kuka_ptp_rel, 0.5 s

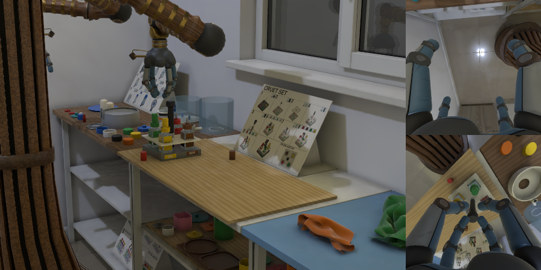R joints 23 59 -96 115 59 -98 86, 473 67 257, 1 0 -100, 99 11 1, 36, tips 0 -28 178, 28 0 178, 0 28 178, -28 0 178. L joints 20 68 101 131 -66 -97 -21, 111 655 309, 0 0 -100, 66 -75 0, 195, tips 0 110 179, 110 0 179, 0 -110 179, -110 0 179. Torso joints 560. Base. Camera -548 -2062 698, 48 84 -25, 87 -49 0

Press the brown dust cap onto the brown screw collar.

R: PTP_REL {A1 9.25, A2 3.55, A3 -1.61, A4 -2.73, A5 2.34, A6 4.20, A7 -19.79}
R: GRIP(36.8)
L: PTP_REL {A1 0.05, A2 -0.08, A3 0.13, A4 -0.16, A5 0.14, A6 0.08, A7 0.06}
SET_torso({t1 1.2})
